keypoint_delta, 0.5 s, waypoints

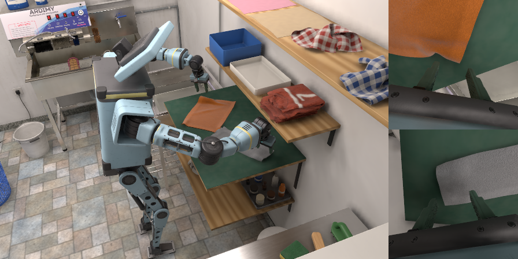R 308 1155 1221, 19 95 26, -80 0 61, 63. L -7 1131 1771, 14 99 4, -90 11 42, 54. Base. Camera 2092, -3 64 77, 100 5 0

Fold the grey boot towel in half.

R524529516464515467462505478 L500500500 B500500500
